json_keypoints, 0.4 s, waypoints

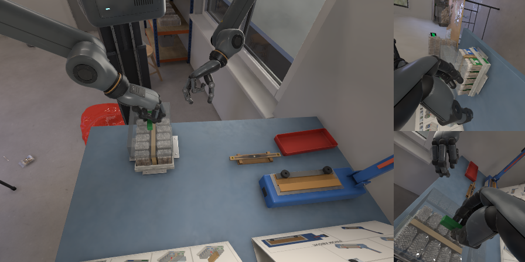R 476 -103 174, 0 2 -100, 42 91 2, 10, tips 16 34 123, 25 60 125, 6 60 124, -14 42 56. L 463 93 153, 58 -28 -76, 43 90 0, 52, tips 17 -13 123, 27 -81 125, 6 -81 124, -13 -40 67. Camera 869 -224 617, -49 39 -78, 53 84 8
{"right": {"points": [476.3, -105.7, 294.1, 470.1, -117.0, 173.9, 482.6, -89.8, 174.4], "thumb": [16.5, 33.7, 123.0], "index": [24.7, 59.9, 124.5], "middle": [5.6, 60.3, 124.1], "ring": [-13.5, 42.3, 56.2]}, "left": {"points": [392.8, 126.2, 244.4, 478.1, 125.5, 152.7, 447.3, 60.2, 152.8], "thumb": [16.8, -12.5, 123.5], "index": [26.7, -81.0, 124.6], "middle": [5.6, -81.3, 124.4], "ring": [-13.1, -40.4, 66.7]}}

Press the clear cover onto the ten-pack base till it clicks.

{"right": {"points": [476.6, -107.7, 262.4, 471.7, -112.1, 142.2, 480.2, -94.0, 142.8], "thumb": [19.8, 60.0, 112.1], "index": [23.7, 45.5, 119.0], "middle": [5.6, 48.3, 118.3], "ring": [-13.3, 41.9, 57.0]}, "left": {"points": [392.7, 125.7, 244.5, 478.0, 124.9, 152.8, 447.3, 59.9, 153.0], "thumb": [16.8, -12.3, 123.5], "index": [26.7, -80.8, 124.6], "middle": [5.6, -81.0, 124.3], "ring": [-13.1, -40.4, 66.8]}}
